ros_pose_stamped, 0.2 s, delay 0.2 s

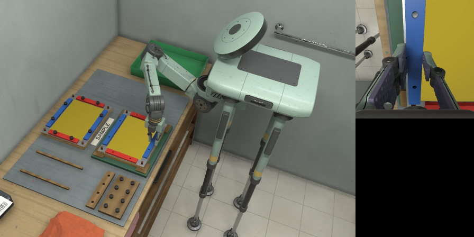R 399 269 76, -1 0 -100, 100 1 -1, 23. Base. Camera 6 1367 1457, 18 -67 -72, -93 -35 10
pose: {position: {x: 0.3994, y: 0.2694, z: 0.0756}, orientation: {x: -0.705, y: -0.709, z: 0.001, w: 0.002}}
gripper: {position: 0.0231}
base: {forward: 0.0000, left: 0.0000, turn_left: 0.000}

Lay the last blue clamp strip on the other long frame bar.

pose: {position: {x: 0.3979, y: 0.2767, z: 0.0728}, orientation: {x: -0.704, y: -0.710, z: 0.001, w: 0.002}}
gripper: {position: 0.0116}
base: {forward: -0.0001, left: 0.0001, turn_left: 0.000}
